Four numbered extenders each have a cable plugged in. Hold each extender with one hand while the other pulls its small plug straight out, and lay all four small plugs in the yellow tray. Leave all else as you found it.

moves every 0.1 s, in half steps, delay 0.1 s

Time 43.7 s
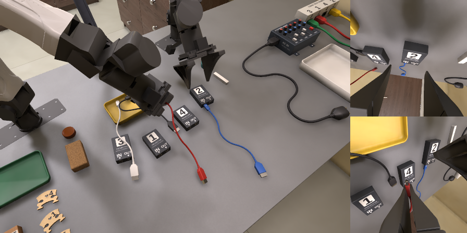C554 R489613350561579505563448558007 L521623367531578446587500549063

R437508581473490501500
R453520573481490499500
R466536559488490499500
R476546540492492502500
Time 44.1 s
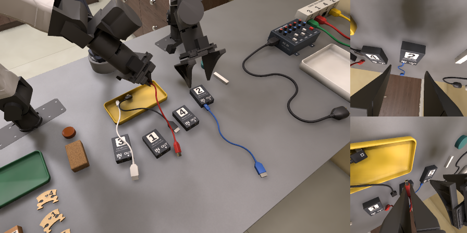C554 R480618364561579500558456569007 L521623367531578446587500550063

R485544519495494503500
R489538506497498504500
R491528500
hold
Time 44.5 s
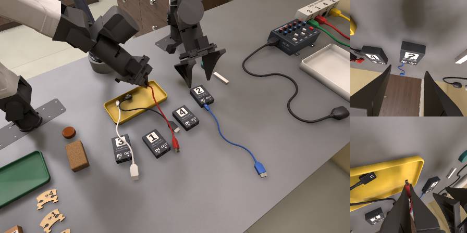C554 R479623365560580500557458570007 L521623367531578446587500550063

hold
hold
hold
hold
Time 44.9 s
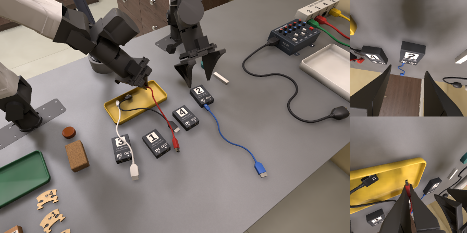C554 R479624365560580500557458570007 L521623367531578446587500550063

R501512497500500500500 L504508498
R503518496502500499500 L504514491
R500528496 L508526489500500500500
R497532490 L509538491
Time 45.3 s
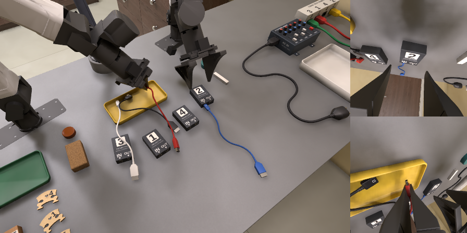C554 R479627365560580501557457570007 L522625365531578445587501550063

R494530489499502503500 L508544494
R492524493499502503514 L505544497
R496512502499500503500 L505538504503502501500
R501502506 L500530509505502502460
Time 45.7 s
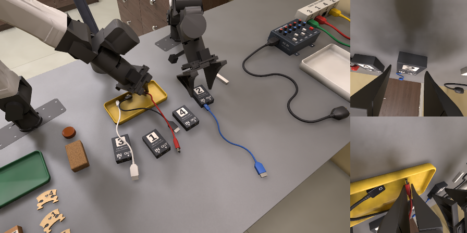C554 R478629364560580500557457570021 L522632364531578446587500550063

R501502506497500504500 L499520507505500502460
R499498507 L500512504503500501460
R493484499499500503500 L501510506503500501490
R486468491500500504511 L501510506503500501490
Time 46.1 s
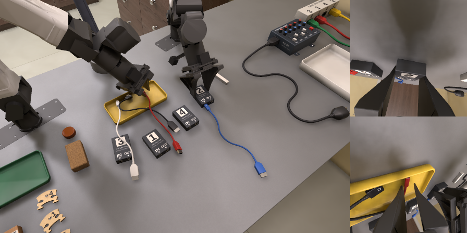C554 R478629364558581499558459570021 L522633365530579447587500550044

R493444490508498502500 L500510504503500501490
R510428493517496498500 L500508504
R537430489527498495500 L500500500500500500500
R559442487535500493500 L503488496497500499500
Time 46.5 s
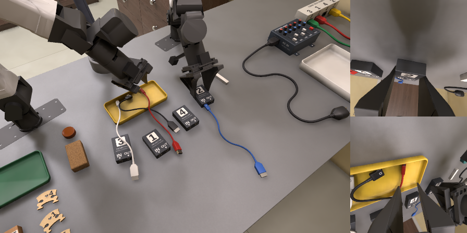C554 R480617362558581511557451565032 L522633364530579446587500550044

R572456478538504495500 L500476496496500502500
R575468471539506497500 L495464496497500506500
R579476465539508502500 L492450489494500514500
R580478459540510503500 L491442482489500522500
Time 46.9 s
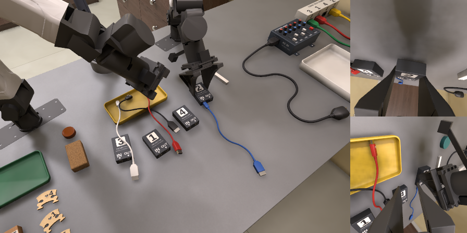C554 R492612358559576527559437550032 L521630366526581448587503549044

R578480459540510503500 L492440477486498530500
R573480459541510505500 L495442478486496537500
R573484459540510506500 L502448474485496540500
R578484459540510506500 L508452473485494540500
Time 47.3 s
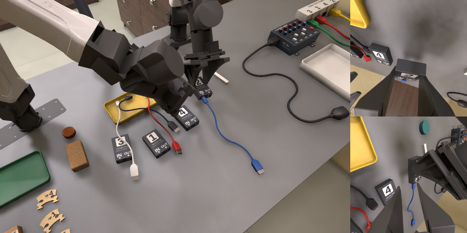C554 R509608349559567544564427526032 L519621363505582443582529550044

R577488457537508505500 L513458473485492540500
R572492457533508503500 L514464475487492539500
R564498459526508502500 L517466477488492538500
R554500465522506502500 L520466478489492535500
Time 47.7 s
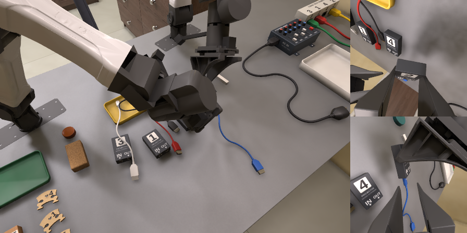C554 R521606343561559553565425509032 L521616360490578439570550551044

R537502476 L524474481491492525500
R521504484507502501500 L523482483492492515500
R510504493503502501500 L518488486
hold
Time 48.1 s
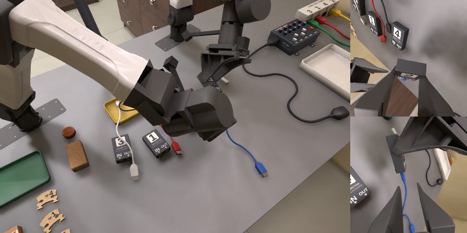C554 R526605340562556555565424505032 L525614359484575436561559553044

hold
hold
hold
hold
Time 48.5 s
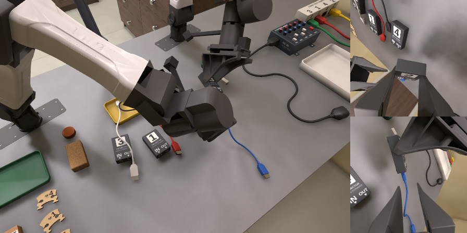C554 R526606339562556555565424505032 L525614359484575436561558553044

hold
R500500504502500499500
R498502513499500498500
R500522521
R504538529498498501500
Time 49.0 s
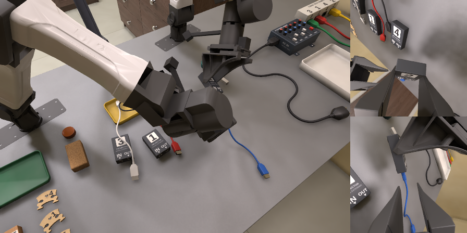C554 R526608341562556554565424505032 L525614359484575436561558553044

R517530532
R528522528
R529524521500500500500
R526526515500502500468
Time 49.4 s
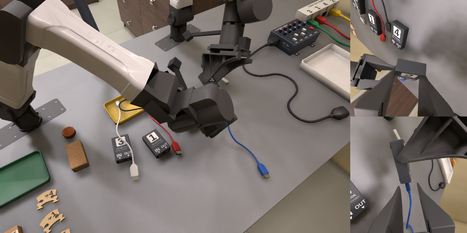C554 R529611346562556555564424506032 L525614359484575436561558553044

R518520508
hold
R508506502
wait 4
R511506487495506498500 L491492500498502505500
R517508473492510498500 L481498510503504510500
R522510461488514495500 L471502522508504514500
R526512447486520494500 L461506532512506518500
R532514433481524494500 L451508544517508523500
R538514414477528492500 L442510553521508527500
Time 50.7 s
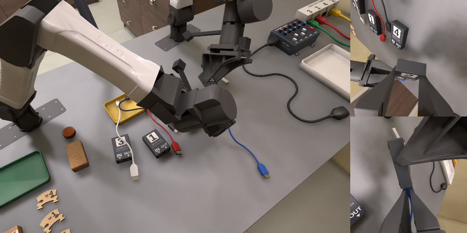C554 R531614346563557553565424505007 L524615360483576438561558554044

R543516398473534492500 L432512564524510532500
R548516382469538489500 L423512573529510537500
R553518365465544489500 L412512581532512542500
R556520354462548488500 L405512589536514546500
R555518353464548488500 L403512590
hold
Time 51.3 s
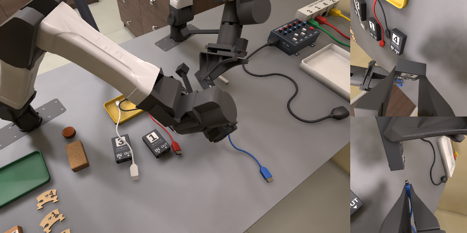C554 R536616330572560534563422503007 L515617369469580449555559559044

hold
hold
hold
R513498500496502497500
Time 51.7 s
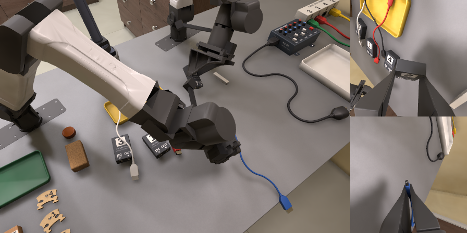C554 R537617327574560530562422504007 L513618371465581453553559561044

R513498500 L494490497496502502500
L510500488495502482500
L530512480492502459500
L541516471489504438500
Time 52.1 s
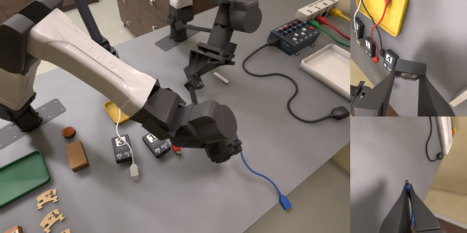C554 R537616327574560529562422504007 L516619370475584452560553561044

L541516471489504429500
L535510472490506426500
L529508473490508426500
L518514474491510432500
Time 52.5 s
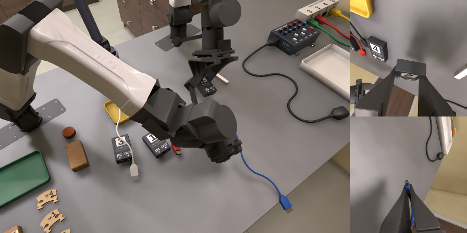C554 R537616327574560529562422504007 L523623364520582447582516555044

L503526480494512446500
L490538494499510469500
L483548507504508486500
L488544511507504496500
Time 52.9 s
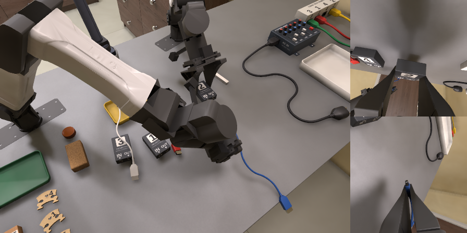C554 R537616327574560529562422504007 L522630364531578446586501550044

R505502502 L494534510506502499519
R496500505497498499500 L500518504
R482498512493494499500 L501514506502500499500
R461498525485490501500
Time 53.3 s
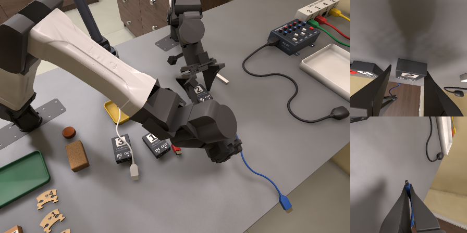C554 R536617328574561529562422506007 L521633365531579447587500550063

R444494539477488503500
R428486552468484504500 L501504502
R416482563462480505500 L501500502
R406482570460480506500 L499482503504500498500
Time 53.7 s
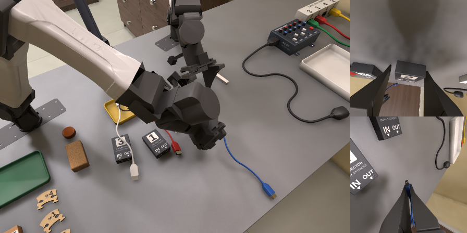C554 R523616337569568524563427527007 L521634365531580448587499550063

R401488573461480507500 L500460504
R396496573461480507500 L504438500
R395498574460480510500 L510430502495502498500
R396498573461480507500 L515434524492506498500
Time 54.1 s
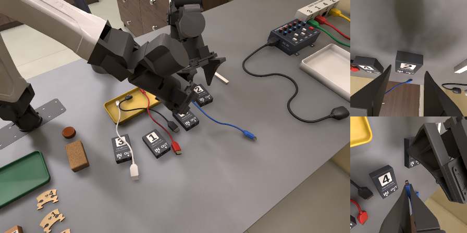C554 R504615352563576514560440553007 L522626367531580449587498549063

R404496571463480504500 L519440553487508498500
R421506565470482500500 L524448571484506495500
R441518559477484499500 L526458574486504494500
R458534545484488500500 L521474557491500496500
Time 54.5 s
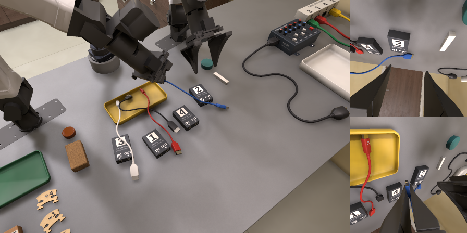C554 R489616365561579506552453571007 L527614377531572438589501546063

R470542529491490500500 L513486534495496498500
R479540516496494502500 L506500520500496500500
R485532506497498504500
R491522500
